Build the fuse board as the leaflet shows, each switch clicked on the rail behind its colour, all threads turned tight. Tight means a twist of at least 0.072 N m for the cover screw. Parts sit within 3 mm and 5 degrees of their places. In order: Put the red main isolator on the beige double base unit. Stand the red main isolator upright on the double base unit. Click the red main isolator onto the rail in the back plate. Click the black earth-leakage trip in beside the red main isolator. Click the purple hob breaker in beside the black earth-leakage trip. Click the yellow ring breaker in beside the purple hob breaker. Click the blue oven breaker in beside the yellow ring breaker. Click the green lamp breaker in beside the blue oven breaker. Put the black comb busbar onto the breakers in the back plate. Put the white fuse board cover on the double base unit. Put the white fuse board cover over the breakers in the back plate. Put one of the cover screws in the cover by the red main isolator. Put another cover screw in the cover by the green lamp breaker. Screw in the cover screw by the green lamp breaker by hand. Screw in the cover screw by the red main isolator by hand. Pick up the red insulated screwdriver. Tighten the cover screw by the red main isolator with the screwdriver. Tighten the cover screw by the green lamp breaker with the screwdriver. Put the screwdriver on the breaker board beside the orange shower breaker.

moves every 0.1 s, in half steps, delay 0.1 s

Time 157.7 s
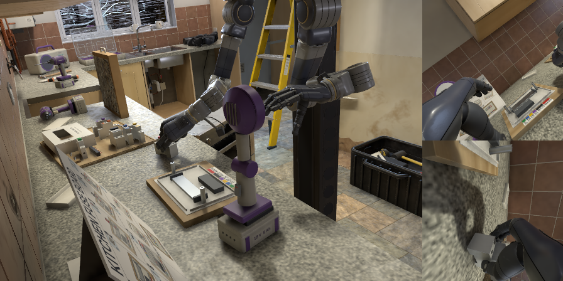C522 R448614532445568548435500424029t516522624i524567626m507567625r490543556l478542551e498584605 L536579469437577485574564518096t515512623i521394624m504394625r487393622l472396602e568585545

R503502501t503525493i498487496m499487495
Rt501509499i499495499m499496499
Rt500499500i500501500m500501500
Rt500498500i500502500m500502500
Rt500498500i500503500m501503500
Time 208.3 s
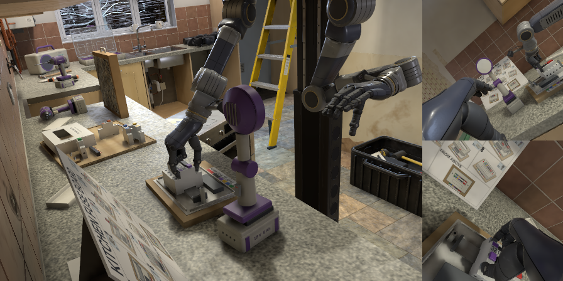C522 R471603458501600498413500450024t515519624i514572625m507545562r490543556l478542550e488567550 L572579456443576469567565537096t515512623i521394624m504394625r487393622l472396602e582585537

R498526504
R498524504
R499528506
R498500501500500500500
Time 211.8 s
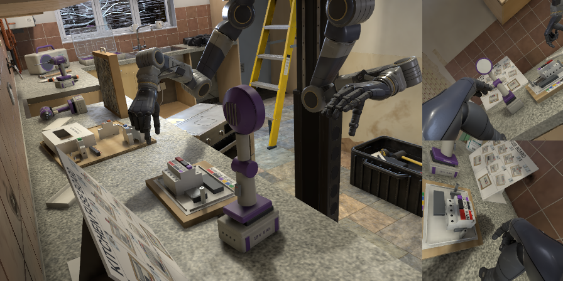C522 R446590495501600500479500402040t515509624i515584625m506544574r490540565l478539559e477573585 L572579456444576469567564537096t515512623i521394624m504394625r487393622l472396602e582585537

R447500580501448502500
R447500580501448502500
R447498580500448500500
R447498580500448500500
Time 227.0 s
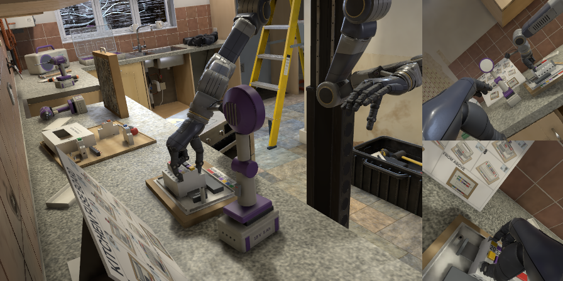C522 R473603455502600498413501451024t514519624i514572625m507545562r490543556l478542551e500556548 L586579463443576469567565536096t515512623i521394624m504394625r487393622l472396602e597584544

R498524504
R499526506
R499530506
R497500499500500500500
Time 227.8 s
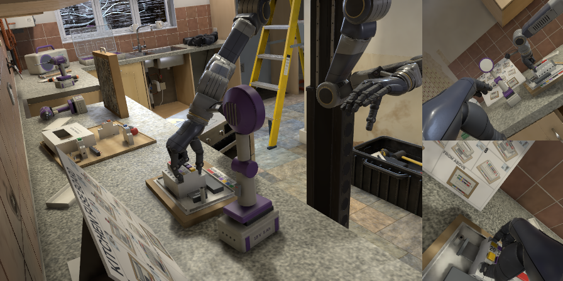C522 R473604455503600499413502451025t514518624i514571625m507545562r490543556l478542551e500556548 L585579462443577469567564536096t515512623i521394624m504394625r487393622l472396602e597585544

hold
R500502504
R500500504
R500496504
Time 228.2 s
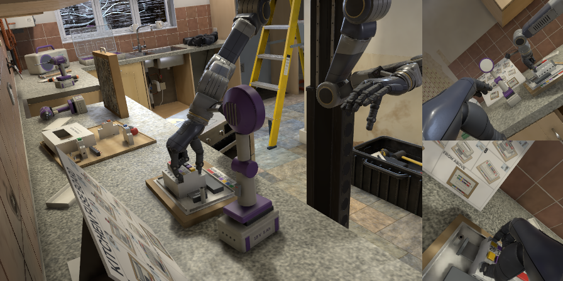C522 R473604455503600498413501451025t514518624i514571625m507545562r490543556l478542551e500557548 L586579463443576469567564536096t515512623i521394624m504394625r487393622l472396602e597585544

R500494504
hold
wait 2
R499500503t502517497i503485497
R499502503t500499500i500499500
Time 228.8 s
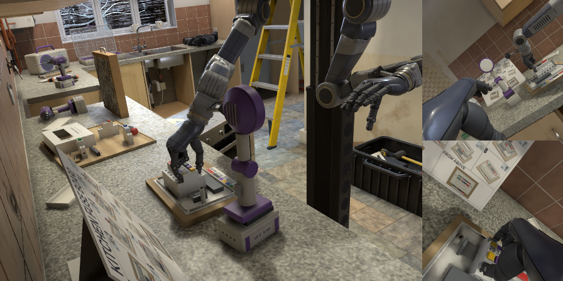C522 R473604455503600498413501450025t514518624i514571625m507545562r490543556l478542551e500557548 L585579462443577469567564536096t515512623i521394624m504394625r487393622l472396602e597585544

R499498503t500499500i500501500
R499490503t499498500i499502500
R501464502t500497500i500503500
R502438506500498500500t500494500i500508500m500499503r500499502l500499501
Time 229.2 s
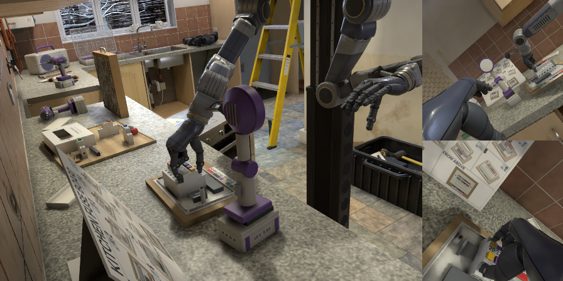C522 R473603455502600498413501450029t514516625i515573625m507545562r490543556l478542551e500557548 L586579462443577469567564536096t515512623i521394624m504394625r487393622l472396602e597584544

R505432526499486498500t500492500i500510500m500499507r500500504l501497503
R510440548496470498500t501495500m500498507r500499504l500499504
R510462567494458494500t501498500m500500506l500499503
R511480576495450492500i501501500m500500505r500497504l500501504e474544586
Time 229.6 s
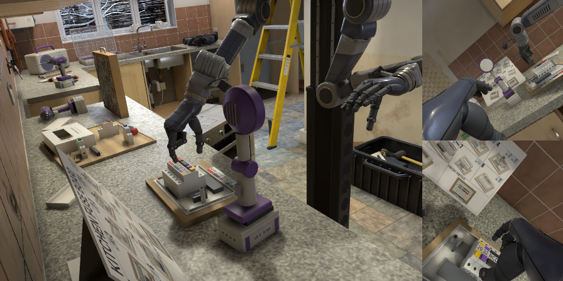C522 R474590460503600497419501441040t514508625i514583625m507543568r490542560l478540554e496559554 L586579462443576469567564536096t515512623i521394624m504394625r487393622l472396602e597584544

R513488580495448492500t500501500r500498504l501499504e481540586
R513490580495446492500m500500503r500499505l501499504
R512492578495446492500r500500502
R509492577496446491500r500500502
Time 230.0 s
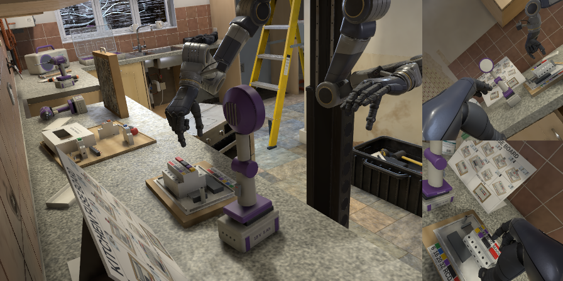C522 R476586477510599495448501415040t515509625i515584625m507543574r490540564l479539558e492568572 L585579463443577469567564536096t515512623i521394624m504394625r487393622l472396602e597584544

R499496577498446489500
R488502574498446489500
R479508571500446488500
R471512569501446487500
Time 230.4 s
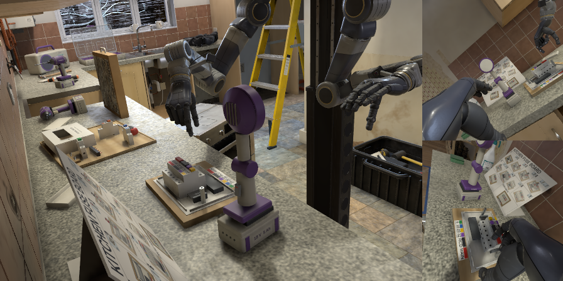C522 R476585493518598498486501401039t515509625i515584625m507543574r490540566l479539559e491571584 L585579463443576469567564536096t515512623i521394624m504394625r487393622l472396602e597584544

R464514566501446487500
R461514565502448489500
R462514567502448489500
R466514562503450491500
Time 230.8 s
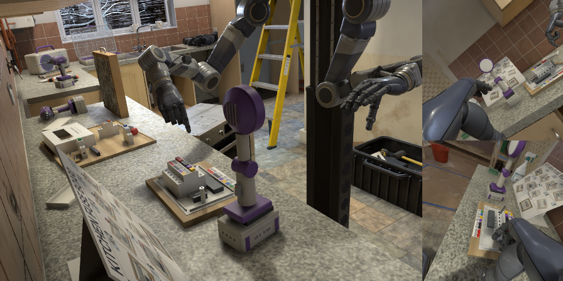C522 R470588506525597507522501402039t515509625i515584625m507543574r490540566l479539559e486567588 L585579463443577469567564536096t515512623i521394624m504394625r487393622l472396602e597584544

R482508538501470494500
R496500512
hold
hold
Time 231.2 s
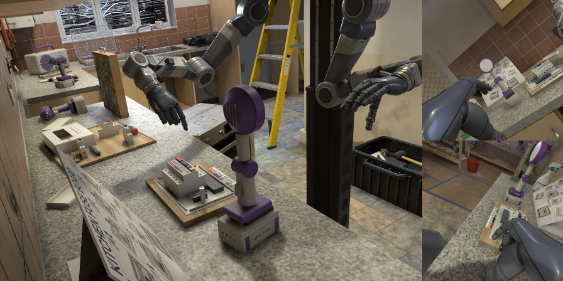C522 R464590517527595515548500412039t515509625i515584625m507543574r490540566l479539559e482563587 L585579463443577469567564536096t515512623i521394624m504394625r487393622l472396602e597584544

hold
hold
hold
R502500499
R504500500500498500500
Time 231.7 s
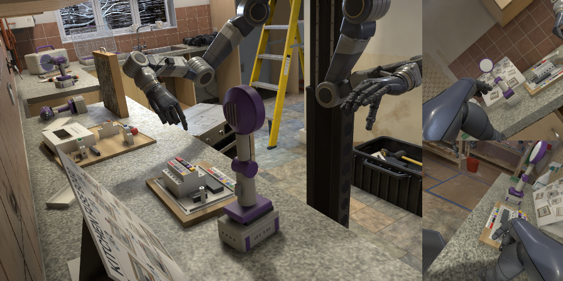C522 R464590517527595515548500412039t515509625i515584625m507543574r490540566l479539559e482563587 L585579463443577469567564536096t515512623i521394624m504394625r487393622l472396602e597584544

R503498501
hold
hold
B500498500
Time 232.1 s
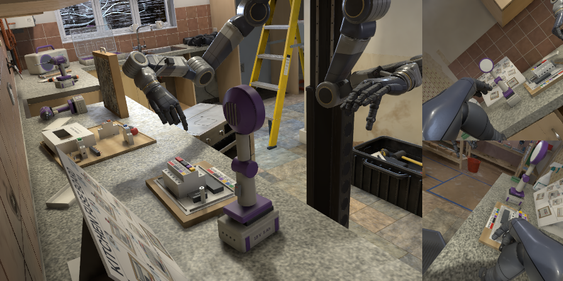C522 R464590517527595515549500413039t515509625i515584625m507543574r490540566l479539559e481562587 L585579463443577469567564536096t515512623i521394624m504394625r487393622l472396602e597584544

B501490500
B502480500
B503470500
B504461499
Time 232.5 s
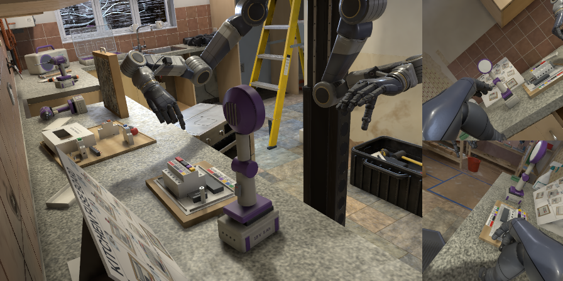C522 R461590520526595516549501413039t515509625i515584625m507543574r490540566l479539559e478562590 L582579466443576470567565537096t515512623i521394624m504394625r487393622l472396602e593584547

B504453499
B505447500
B505442500
B505440499
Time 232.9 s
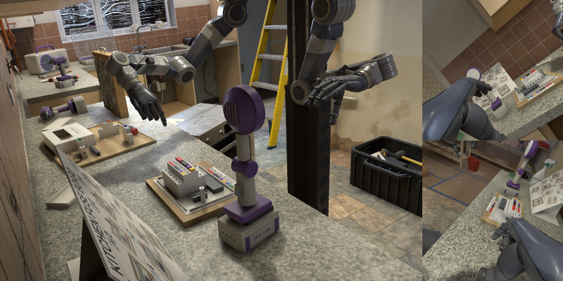C522 R443590535527595515549500413039t515509625i515584625m507543574r490540566l479539559e463562603 L564579481443576469567564536096t515512623i521394624m504394625r487393622l472396602e578584560

B505440499
B506441499
B506443500
B505448500
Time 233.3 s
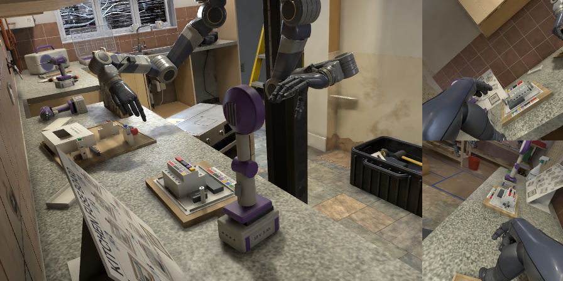C522 R425590551527595515548500413039t515509625i515584625m507543574r490540566l479539559e443562621 L546579497443577469567564536096t515512623i521394624m504394625r487393622l472396602e558584578

B504454499
B503462499
B502472500
B502482500
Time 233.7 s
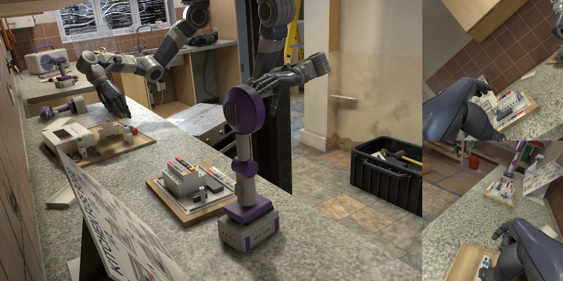C522 R409590565527595515548500412039t515509625i515584625m507543574r490540566l479539559e427562635 L529578511443577469568564536096t515512623i521394624m504394625r487393622l472396602e542584591

B501491500
R507498496
hold
hold
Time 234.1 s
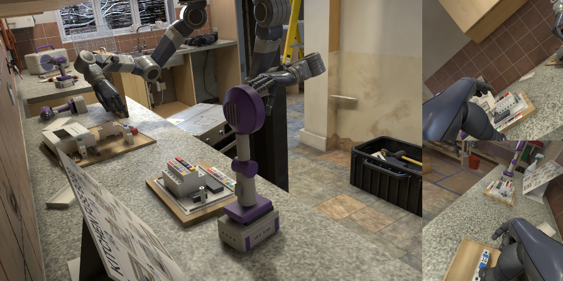C522 R406590568527595515548500412039t515509625i515584625m507543574r490540566l479539559e423562638 L526579513443577470568564536096t515512623i521394624m504394625r487393622l472396602e538584594

hold
hold
hold
hold
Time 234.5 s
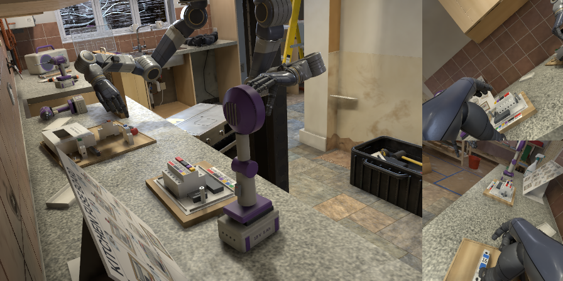C522 R406590568527595515548500412039t515509625i515584625m507543574r490540566l479539559e423562638 L526579514443577470568564536096t515512623i521394624m504394625r487393622l472396602e538584595

hold
R499530503
R495560508
R495564508
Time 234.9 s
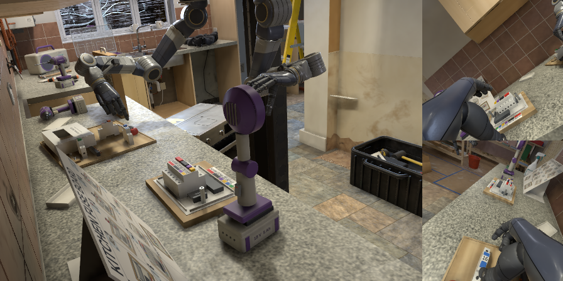C522 R405595569527595515548500412039t515509625i515584625m507543574r490540566l479539559e424563638 L527579513443576470567564536096t515512623i521394624m504394625r487393622l472396602e538584595

R498552504
R501538502
R504524502
R503512501
